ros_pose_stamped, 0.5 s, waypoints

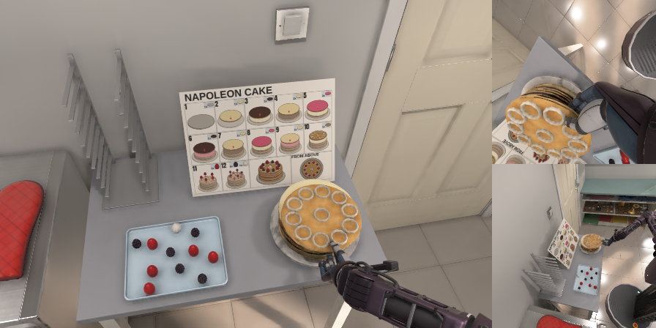R 493 -271 898, 97 19 -18, -18 -3 -98, 5, tips 12 32 104, 20 49 106, 5 50 106, -8 36 47, -18 36 43. Base. Camera 43 -89 1721, 65 3 -76, 3 -100 -1
pose: {position: {x: 0.4930, y: -0.2708, z: 0.8980}, orientation: {x: -0.592, y: 0.492, z: -0.405, w: 0.493}}
gripper: {position: 0.0052}
thumb: {thumb_x: 0.0121, thumb_y: 0.0317, thumb_z: 0.1038}
index: {index_x: 0.0201, index_y: 0.0494, index_z: 0.1059}
middle: {middle_x: 0.0052, middle_y: 0.0496, middle_z: 0.1062}
ring: {ring_x: -0.0084, ring_y: 0.0362, ring_z: 0.0472}
little: {little_x: -0.0184, little_y: 0.0355, little_z: 0.0430}
base: {forward: 0.0000, left: 0.0000, turn_left: 0.000}

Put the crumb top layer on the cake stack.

pose: {position: {x: 0.4927, y: -0.2708, z: 0.8981}, orientation: {x: -0.594, y: 0.492, z: -0.405, w: 0.490}}
gripper: {position: 0.0195}
thumb: {thumb_x: 0.0121, thumb_y: 0.0234, thumb_z: 0.1039}
index: {index_x: 0.0202, index_y: 0.0555, index_z: 0.1060}
middle: {middle_x: 0.0050, middle_y: 0.0564, middle_z: 0.1051}
ring: {ring_x: -0.0084, ring_y: 0.0352, ring_z: 0.0502}
little: {little_x: -0.0184, little_y: 0.0345, little_z: 0.0450}
base: {forward: -0.0002, left: 0.0001, turn_left: 0.000}
